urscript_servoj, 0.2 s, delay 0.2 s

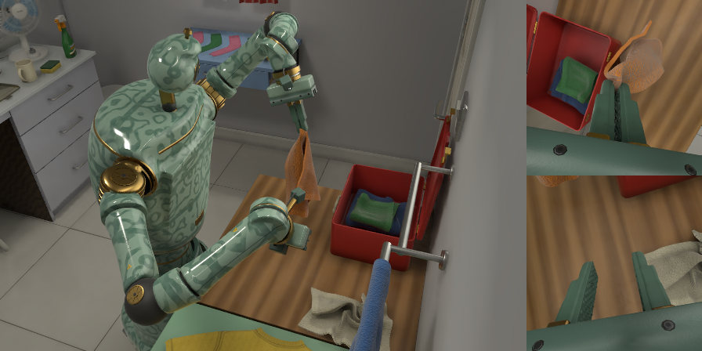R joints 84 53 -50 105 -109 104 -67, 524 -187 212, 9 58 -81, 99 -10 4, 36. L joints 149 26 -94 101 -95 99 -39, 476 42 384, 34 -20 -92, -94 -11 -33, 3. Torso joints 213. Base. Camera 752 -948 1026, -29 74 -61, 94 34 -4
servoj([1.4654, 0.9204, -0.8646, 1.8390, -1.9069, 1.8119, -1.1640]) # right
rq_move(172) # right
servoj([2.5928, 0.4535, -1.6330, 1.7541, -1.6515, 1.7222, -0.6861]) # left
rq_move(249) # left
set_torso([0.213])
set_base([0.000, 0.000, 0.0000])

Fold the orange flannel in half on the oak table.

servoj([1.3553, 0.8774, -0.7273, 1.9568, -1.8190, 1.6559, -0.9626]) # right
servoj([2.5929, 0.4535, -1.6329, 1.7543, -1.6515, 1.7221, -0.6874]) # left
rq_move(254) # left
set_base([0.000, 0.000, -0.0001])
